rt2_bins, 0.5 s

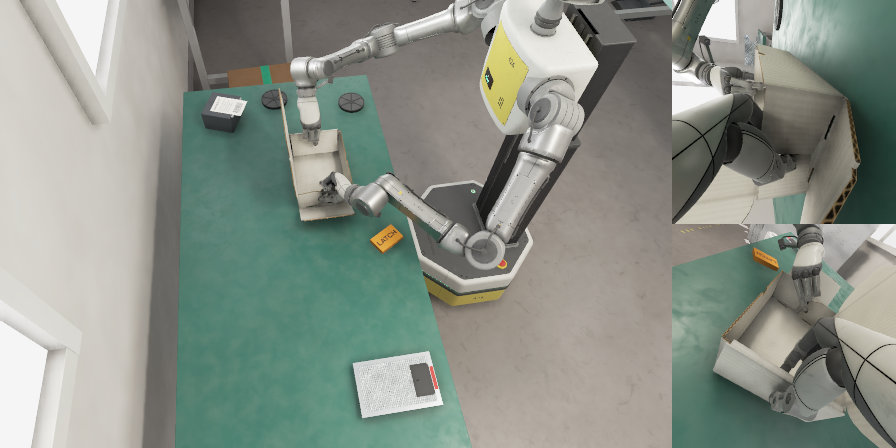R 667 -120 59, 0 1 -100, 3 100 1, 14, tips 15 30 134, 16 73 136, 6 47 80, -11 43 71. L 679 122 45, 72 -15 -68, 10 99 -12, 0, tips 18 -44 133, 18 -56 135, 7 -49 68, -11 -47 60. Base. Camera 789 1029 1296, -9 -53 -84, -99 16 1

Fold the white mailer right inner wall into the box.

0 128 132 121 78 130 128 222 128 128 128 128 128 127 128 128 128 128 128 128 128 128 128 128 128 128 255 127 128 128 128 129 128 128 128 128 128 128 128 128 128 128
